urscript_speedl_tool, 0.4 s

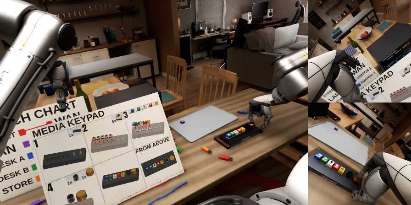R 377 458 645, -1 100 2, -38 -2 93, 21, tips 14 24 134, 17 76 135, 7 47 80, -11 44 71. L -277 184 475, 0 100 0, 35 0 -94, 104, tips 9 10 133, 25 -112 135, 7 -113 135, -11 -113 131. Base. Camera 516, -5 43 90, 99 13 0

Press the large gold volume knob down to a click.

speedl(in_tool([0.006, 0.075, -0.103, 0.01, -0.01, -0.04]), a=5) # right
rq_move(195) # right
set_thumb([0.000, 0.000, 0.000]) # right
set_index([0.001, -0.007, -0.002]) # right
set_middle([0.000, 0.000, 0.000]) # right
set_ring([0.000, 0.000, 0.000]) # right
speedl(in_tool([0.001, 0.002, -0.001, 0.00, 0.00, 0.00]), a=5) # left
rq_move(0) # left
set_thumb([0.000, 0.000, 0.000]) # left
set_index([0.000, 0.000, 0.000]) # left
set_middle([0.000, 0.000, 0.000]) # left
set_ring([0.000, 0.000, 0.000]) # left
set_base([0.000, 0.000, 0.000])
